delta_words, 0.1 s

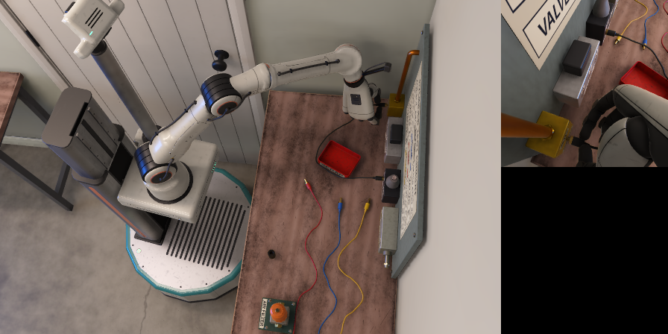R 259 1664 918, 47 79 39, -14 50 -85, 0, tips 20 51 155, 29 79 157, 9 64 89, -14 62 79, -32 60 72. Base. Camera 1739, -11 92 39, 99 11 0

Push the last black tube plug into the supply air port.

R right 1 away 1 tipaway 0 open 3t501497500i501502500m500500500r499500499l501500500 B500500500
